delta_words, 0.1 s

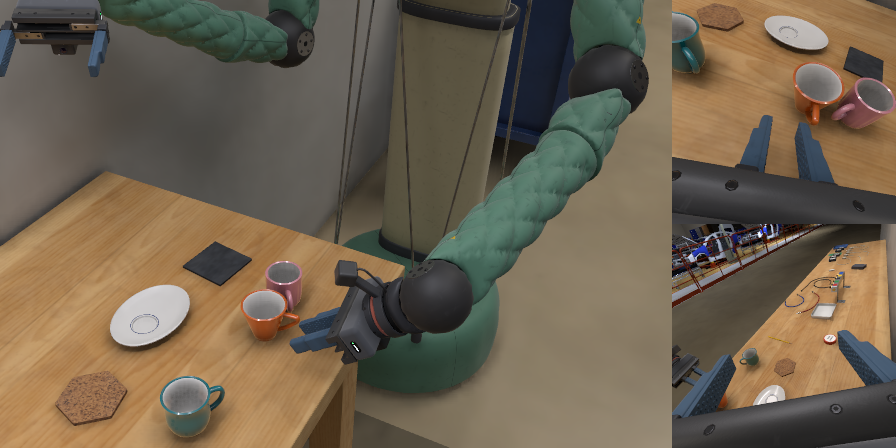R -373 421 908, 8 26 -96, -100 -1 -8, 110. L -20 713 706, -77 59 25, 31 0 95, 26. Camera 767, 2 60 80, 100 -3 0

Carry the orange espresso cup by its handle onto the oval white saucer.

R up 1 away 2 tipaway 0 L right 7 up 12 away 26 tipaway 0
